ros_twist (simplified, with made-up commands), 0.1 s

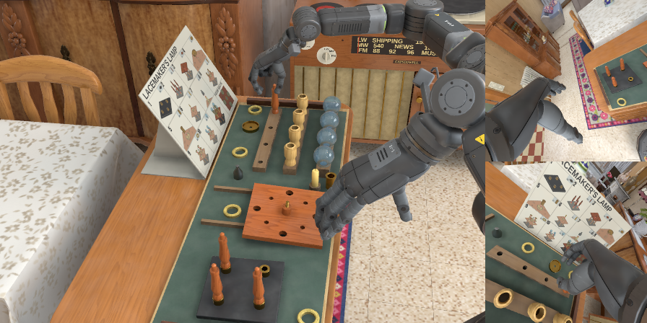R 459 -568 172, 0 1 -100, 97 -24 0, 33, tips 15 23 124, 24 71 125, 7 71 125, -10 40 66, -22 39 59. L 379 244 433, 0 0 -100, -100 0 0, 96, tips 15 12 123, 21 -106 124, 4 -106 125, -13 -107 122, -28 -104 102. Base. Camera 545 818 994, 0 -79 -61, -100 4 -6

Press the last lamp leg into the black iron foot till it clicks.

right_twist: {linear: {x: -0.055, y: -0.221, z: -0.003}, angular: {x: 0.00, y: 0.00, z: 0.00}}
right_gripper: {position: 0.033}
right_thumb: {thumb_x: 0.000, thumb_y: 0.000, thumb_z: 0.000}
right_index: {index_x: 0.000, index_y: 0.000, index_z: 0.000}
right_middle: {middle_x: 0.000, middle_y: 0.000, middle_z: 0.000}
right_ring: {ring_x: 0.000, ring_y: 0.000, ring_z: 0.000}
right_little: {little_x: 0.000, little_y: 0.000, little_z: 0.000}
left_twist: {linear: {x: 0.000, y: 0.000, z: 0.000}, angular: {x: 0.00, y: 0.00, z: 0.00}}
left_gripper: {position: 0.096}
left_thumb: {thumb_x: 0.000, thumb_y: 0.000, thumb_z: 0.000}
left_index: {index_x: 0.000, index_y: 0.000, index_z: 0.000}
left_middle: {middle_x: 0.000, middle_y: 0.000, middle_z: 0.000}
left_ring: {ring_x: 0.000, ring_y: 0.000, ring_z: 0.000}
left_little: {little_x: 0.000, little_y: 0.000, little_z: 0.000}
cmd_vel: {linear: {x: 0.000, y: 0.000}, angular: {z: 0.00}}
